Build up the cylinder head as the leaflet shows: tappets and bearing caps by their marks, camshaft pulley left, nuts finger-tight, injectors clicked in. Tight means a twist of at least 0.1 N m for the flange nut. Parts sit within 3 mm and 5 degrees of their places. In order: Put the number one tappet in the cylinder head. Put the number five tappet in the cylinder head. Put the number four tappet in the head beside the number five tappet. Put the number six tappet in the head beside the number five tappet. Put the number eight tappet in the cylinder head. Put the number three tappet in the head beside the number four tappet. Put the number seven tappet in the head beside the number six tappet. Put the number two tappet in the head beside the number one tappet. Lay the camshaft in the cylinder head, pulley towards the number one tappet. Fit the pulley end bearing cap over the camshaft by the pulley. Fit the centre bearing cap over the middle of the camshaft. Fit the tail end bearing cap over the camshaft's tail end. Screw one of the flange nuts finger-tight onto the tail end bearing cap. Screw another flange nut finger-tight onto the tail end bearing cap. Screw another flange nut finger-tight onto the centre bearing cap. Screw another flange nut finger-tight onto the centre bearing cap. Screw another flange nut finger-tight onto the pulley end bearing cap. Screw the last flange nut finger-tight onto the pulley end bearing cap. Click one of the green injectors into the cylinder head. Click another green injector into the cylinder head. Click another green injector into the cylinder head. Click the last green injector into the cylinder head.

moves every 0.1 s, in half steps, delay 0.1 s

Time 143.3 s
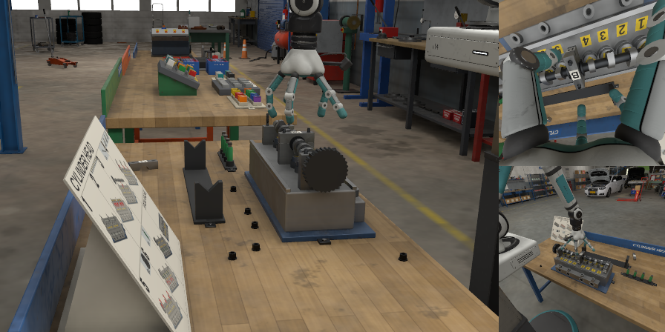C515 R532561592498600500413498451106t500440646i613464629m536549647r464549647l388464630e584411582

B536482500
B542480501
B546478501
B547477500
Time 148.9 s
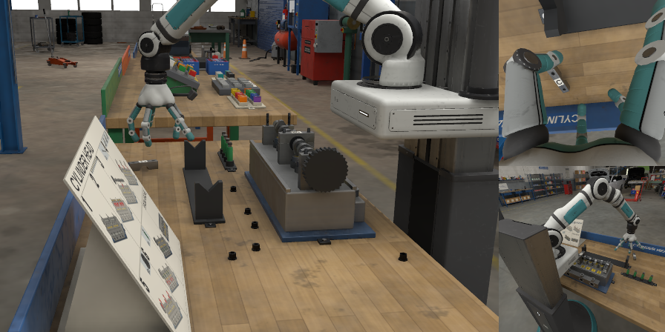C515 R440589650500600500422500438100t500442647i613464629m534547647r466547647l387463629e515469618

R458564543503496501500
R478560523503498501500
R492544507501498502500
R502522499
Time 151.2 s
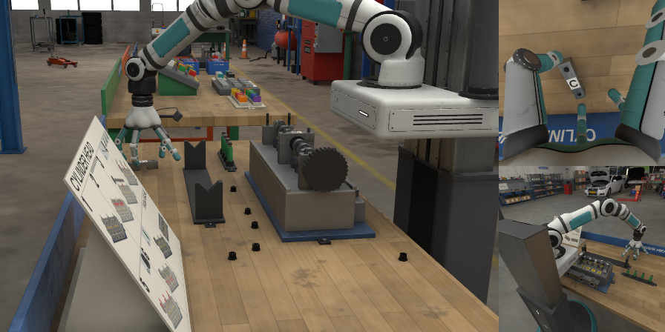C515 R429608662500600500426500433100t500442647i613464629m534547647r466547647l387463629e507490624

R500516500
R502506499
hold
hold
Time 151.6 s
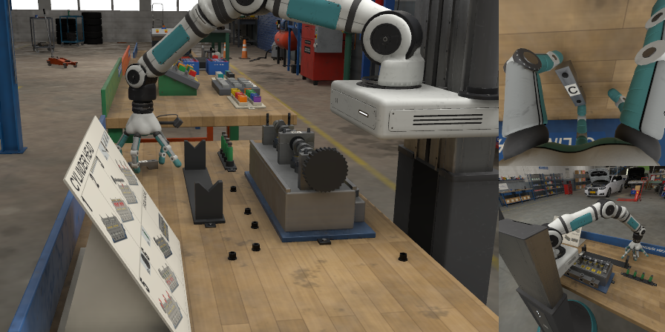C515 R428611662500600500427500432100t500442647i613464629m534547647r466547647l387463629e506493625

Rt500511500r506491500
Rr508490500
hold
Rt500505499r505493499
Rt500508499r507488498
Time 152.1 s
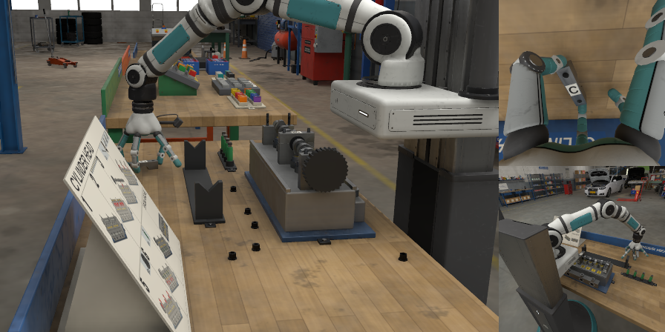C515 R428611662500600500427500432090t500450647i613464629m534547647r471542647l387463629e506493625

Rt500511498r508485497
Rt500513498r507484497
Rt500516497r506482496
Rt500518496r505481496
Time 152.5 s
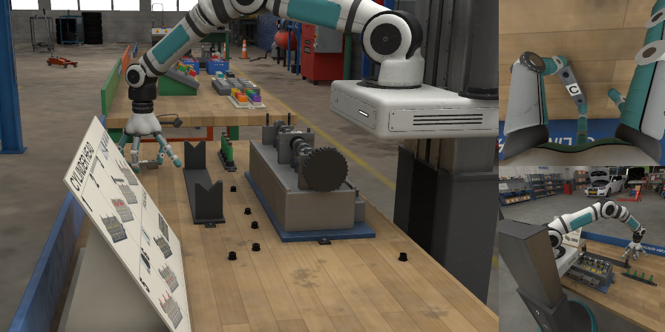C515 R428611662500600500427500432089t500451647i613464629m534547647r472541647l387463629e506493625

hold
hold
R504476499500506500500
R506452498500514500500
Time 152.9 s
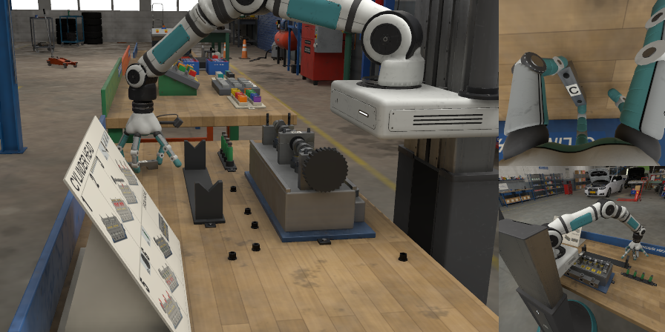C515 R429611662500600500427500432089t500452647i613464629m534547647r470541647l387463629e506493625

R516424498500534500500
R530408495500554500500
R549404493500570500500
R564414489500580500500
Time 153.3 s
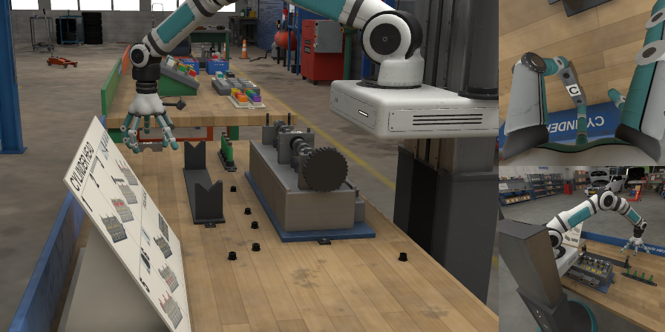C515 R433595662499600500410499457089t500452647i613464629m534547647r470542647l387463629e510481623

R575428490499586498500
R579438490499588498500
R581450490499588498500
R583458487500588500500
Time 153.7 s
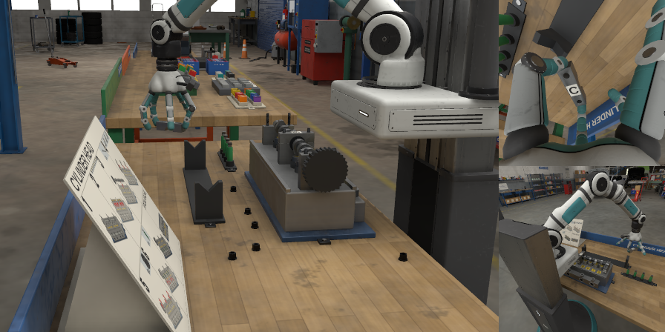C515 R449580660500600500402499520089t500452647i613464629m534547647r470542647l387463629e522462620

R581464488500590500500
R581468490499590498500
R581472490497588499500
R583472489500588500500
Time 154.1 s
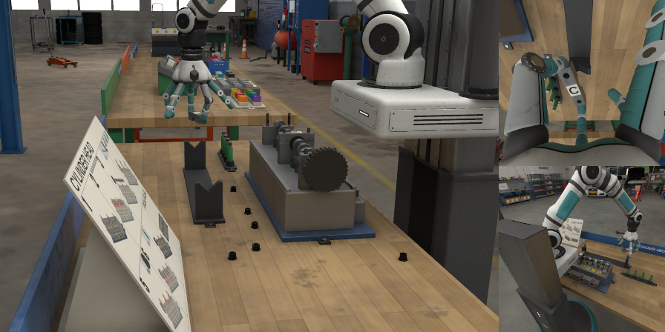C515 R466573657500600500435500576089t500452647i613464629m534547647r470542647l387463629e534449616

R583472489500588500500
R583472489499588498500
R585472488499588498500
R587472488500588500500
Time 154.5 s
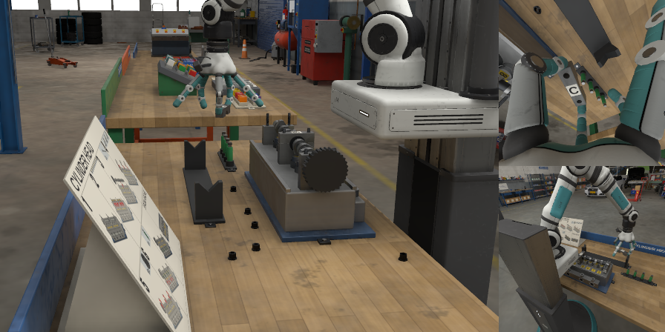C515 R484568655500600500496500600089t500452647i613464629m534547647r470542647l387463629e546440612

R591470488500590500500
R598470488497588499500
R602470487497584499500
R602472487499578498500
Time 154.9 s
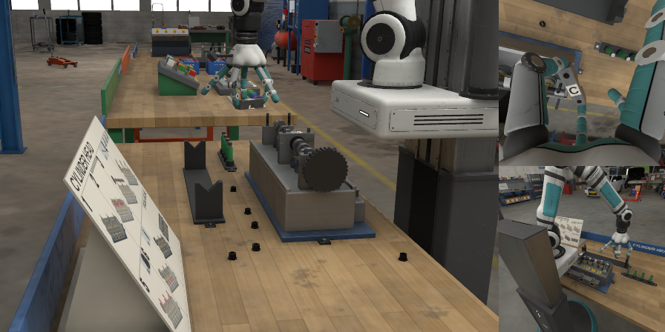C515 R504562653499600500558501582089t500452647i613464629m534547647r470542647l387463629e561433605

R593484487501564497500
R577500489499548498500
R547516494499530498500
R519526500499514498500
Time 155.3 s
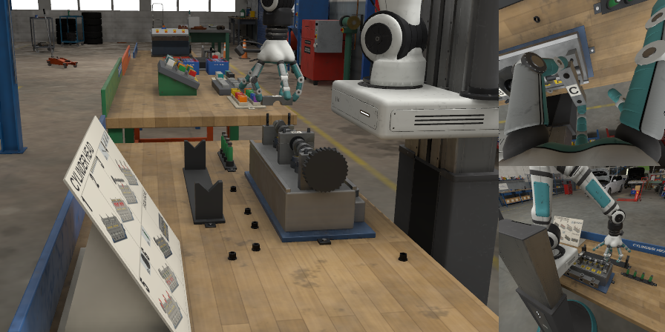C515 R522560650499600500587501549089t500452647i613464629m534547647r470542647l387463629e574429596

R504520501500504500500
hold
hold
R500498500
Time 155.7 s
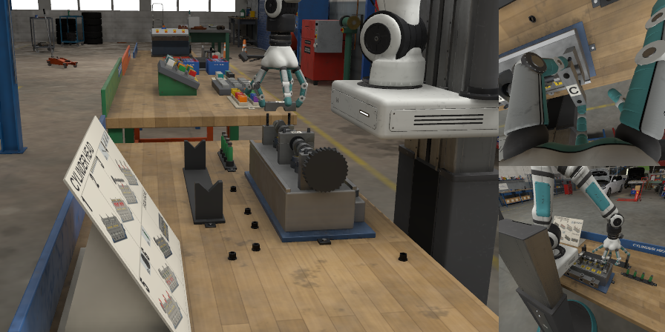C515 R523563650499600500589501546089t500452647i613464629m534547647r470542647l387463629e573429597

hold
hold
R499500503
hold
hold
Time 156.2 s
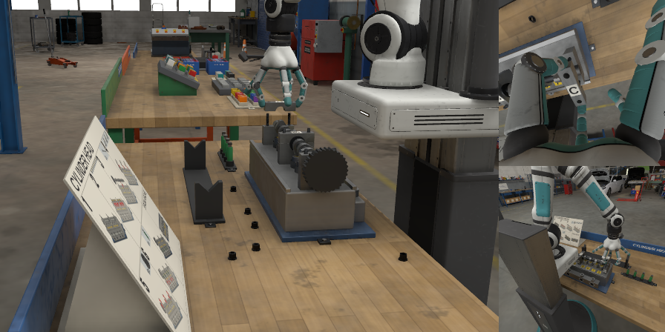C515 R523563650500600500589501546089t500452647i613464629m534547647r470542647l387463629e573429597

R500500500
hold
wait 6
R499500498501500497500
R499502496
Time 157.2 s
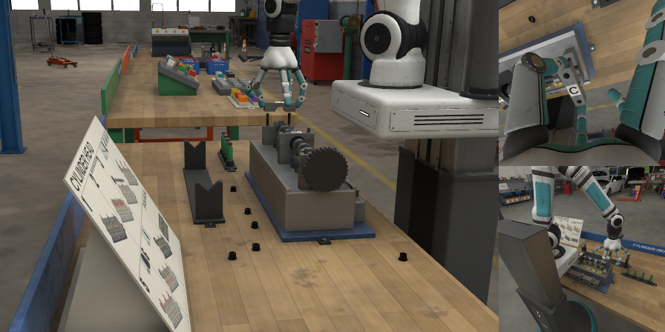C515 R523563650500600500589500546089t500452647i613464629m534547647r470542647l387463629e573429598

R497504497
R499504498
R500506500
R502508499
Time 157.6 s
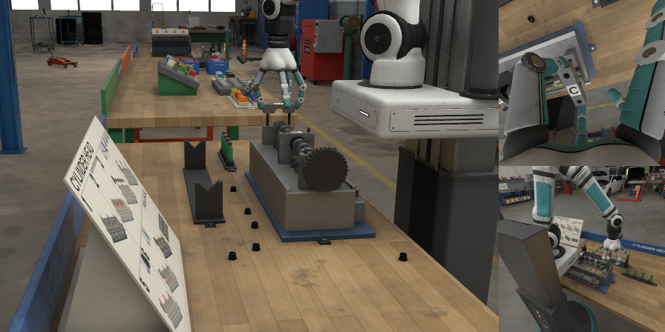C515 R522565650501600500589499546089t500452647i613464629m534547647r470542647l387463629e572430598

R502510499
R500510500
R500510500
R500510500
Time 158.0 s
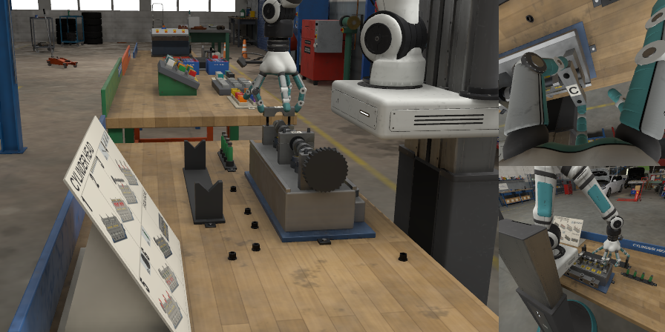C515 R522567650501600500589499546089t500452647i613464629m534547647r470542647l387463629e571430600

R502510499
R502510499
R500510500
R500510500
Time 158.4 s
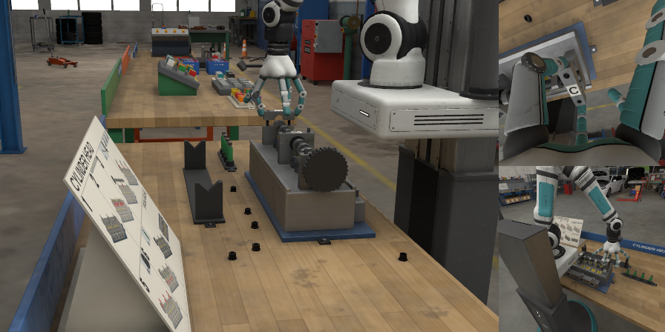C515 R522569649501600500589499546089t500452647i613464629m534547647r470542647l387463629e569430601

R500510500
R502510499
R500510500
R500510500
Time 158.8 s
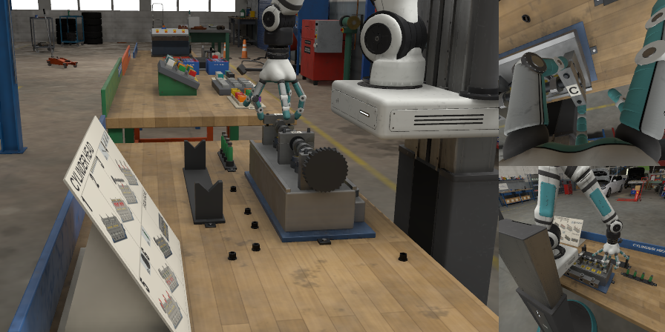C515 R522572649501600500589499546089t500452647i613464629m534547647r470542647l387463629e568431603

R500508500
hold
hold
Rt500501500r503496500
Rt500501500r501498500
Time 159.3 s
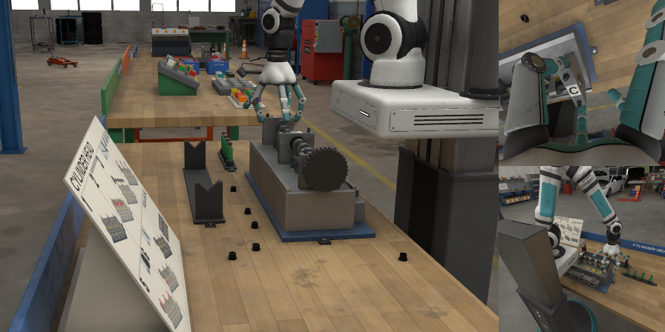C515 R522573649501600500589499546089t500452647i613464629m534547647r470542647l387463629e566431604

Rt500500499r500499500
Rt500501500m501501500r499500500
Rt500500499r499500500
Rt500499500m501502500r499500500
Rt500497500m502503500r498502500
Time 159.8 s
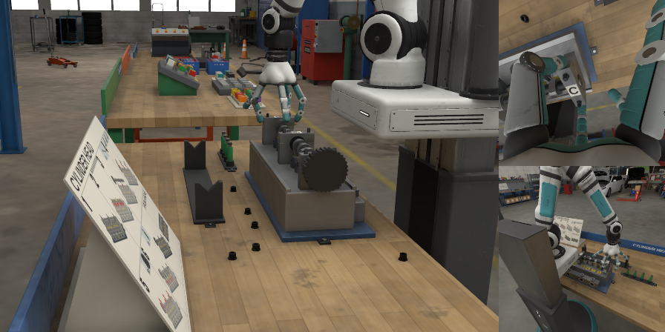C515 R522573649501600500589499546092t500451647i613464629m535547647r469543648l387463629e566431604

Rt500491500m504506500r496505499
Rt500489500m505506500r495506499
Rt500492500m503504500r497504499
Rm501501500
Rm499499500
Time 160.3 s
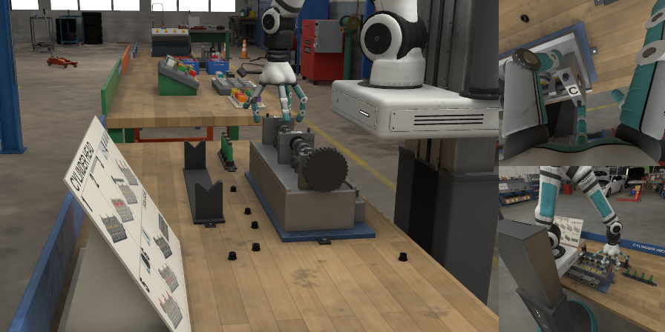C515 R522573649501600500589499546109t500440647i613464629m539553647r464549647l387463629e566431604

hold
Rm498498500
R503496501m498497500
R503486501m498497500
R500476500m498497500
R499472498
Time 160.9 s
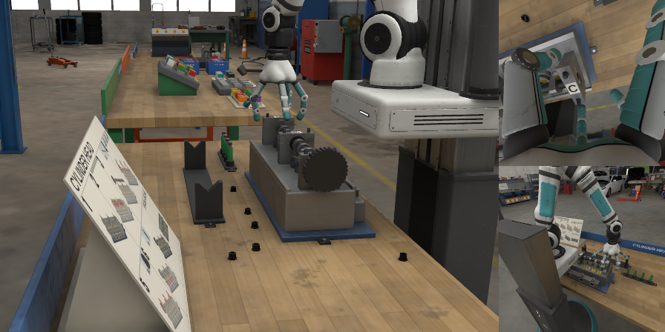C515 R522571650501600500589499546107t500439647i613464629m537550647r464549647l387463629e567431603

R500474500
R502484499
hold
hold
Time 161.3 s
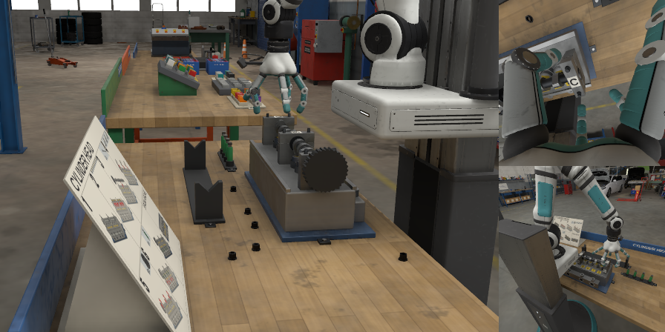C515 R522567650501600500589499546106t500439647i613464629m536549647r464549647l387463629e570430600

hold
Rt500499500i499500501m501501500r499501500l502501501
Rt500491502i493502506m505507502r495507502l508503507
Rt500481502i483505513m511515502r489515502l517506513
Rt500478500i477508515m515520500r486520500l523507515
Rt500482498i479507512m512517498r488517498l521507512
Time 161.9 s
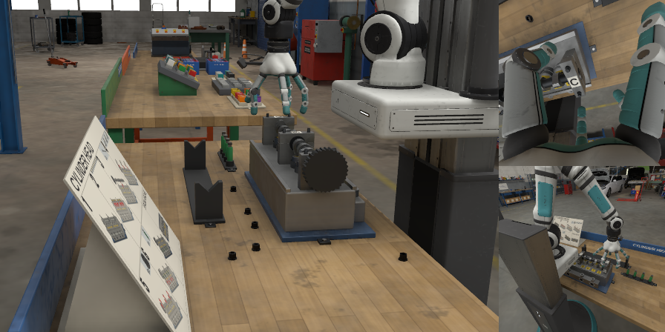C515 R522567649501600500589499546132t500426649i603467638m543559649r457559649l397467638e570430600

Rt500488498
hold
hold
hold
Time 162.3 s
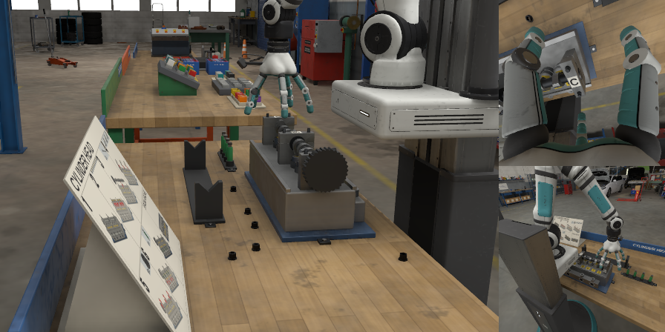C515 R522567649501600500589499546158t500410647i586472647m553572647r447572647l414472647e570430600

R500484500
R500468500
R500462500
R502468499
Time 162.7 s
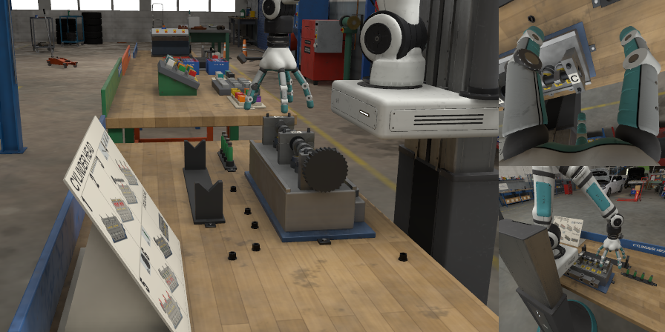C515 R522564650501600500589499546158t500410647i586472647m553573647r447573647l415472647e572430598

R501482502
hold
R500498500
hold
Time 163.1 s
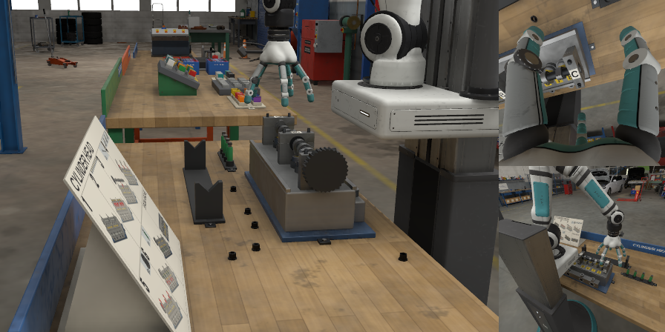C515 R522560650501600500589499546158t500410647i586472647m553573647r447573647l415472647e575429596

B499500500
B493499500
B481496500
B467494500
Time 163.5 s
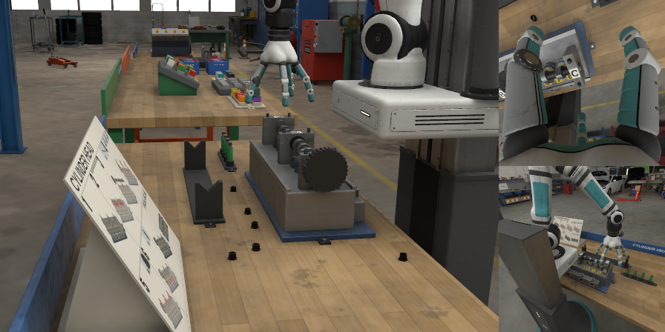C515 R523560650501600500589499546158t500410647i586472647m553573647r447573647l415472647e576429596

R508498505500500500500 B455491500
B446490499
B441489499
B439489500
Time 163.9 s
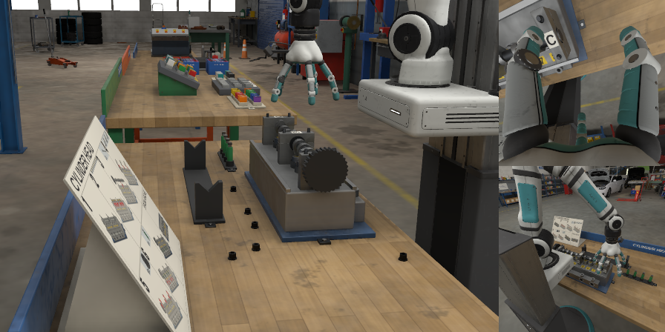C515 R544560658501600501589499546158t500410647i586472647m553573647r447573647l415472647e593429602

R499500498 B440488500
B444489500
B452491500
B463493500
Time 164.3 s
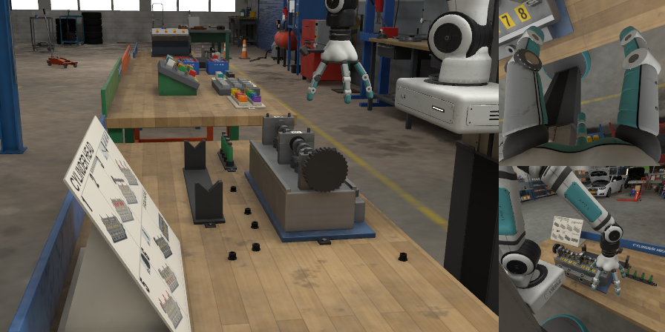C515 R568560666501600500589499546158t500410647i586472647m553573647r447573647l415472647e617429611

B475495499
B488498500
hold
hold
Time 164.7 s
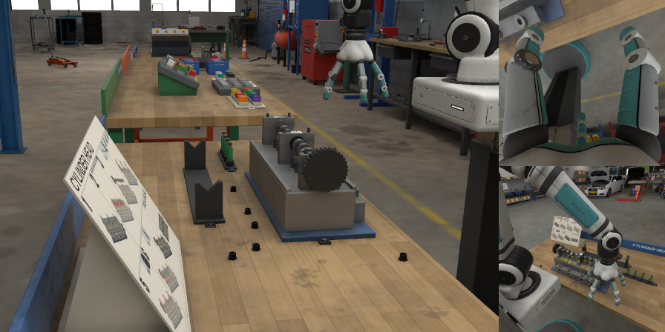C515 R577560670501600500589499546158t500410647i586472647m553573647r447573647l415472647e628429616

hold
hold
hold
R497484499500496500500t500503500i497501500m498498500r502498500l503501500
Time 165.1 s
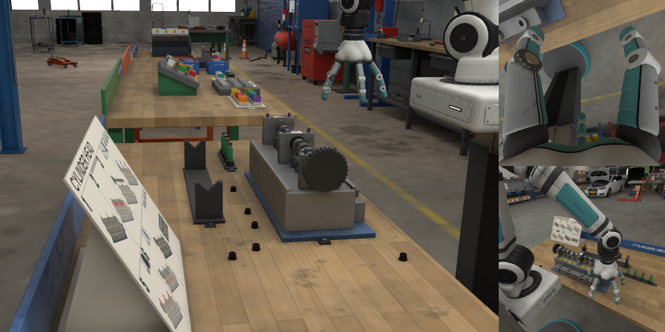C515 R576560669501600501589499546158t500410647i586472647m553573647r447573647l415472647e628429615

R491470493500490500500t500507500i494502500m496495500r504495500l506502500
R474468482500480500500t500509500i491503500m495492500r505493500l508503500
R456474471500470500500t500510500i491503500m494492500r506492500l509503500
R440480462500460500500t500509500i490503500m494491500r506491500l510503500
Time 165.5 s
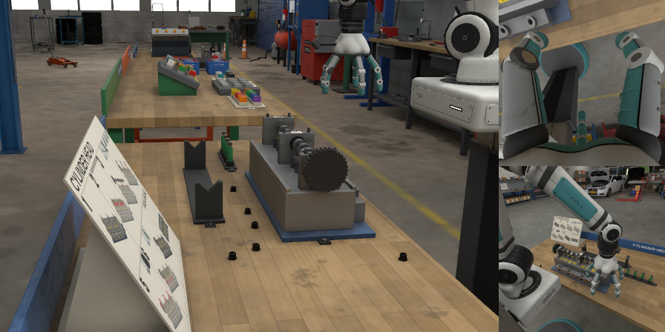C515 R573555668501600501585499553151t500416647i579474647m549568647r451568647l421474647e630429613

R431486457498452501500t500507500i490503500m494491500r506491500l510503500
R428492454498444501500t500505500i490503500m494491500r506491500l510503500
R425494453498438501500t500505500i490503500m493491500r507491500l510503500
R425496451498432501500t500506500i490503500m493491500r507491500l510503500
